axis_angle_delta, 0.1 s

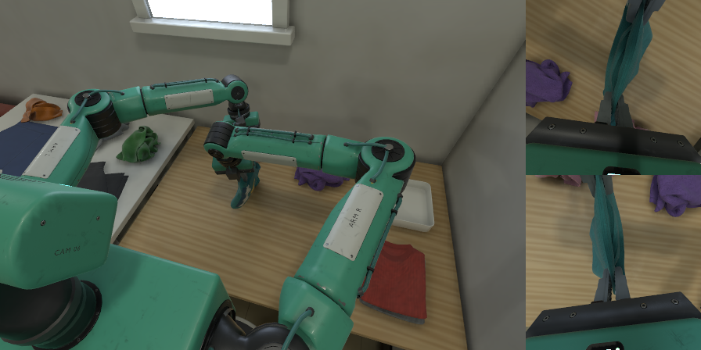R 539 -17 208, 23 -7 -97, 23 -97 12, 7. L 667 7 209, -17 -17 -97, -27 95 -11, 8. Base. Camera 50 -264 871, 60 22 -77, 28 -96 -5

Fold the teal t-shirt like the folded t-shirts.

right position: 0.3 -1.5 1.1; rotation: -0.31 -0.10 0.94 4.8; gripper: 0.6
left position: 0.0 -0.1 1.1; rotation: -0.26 -0.09 0.96 5.7; gripper: 0.5
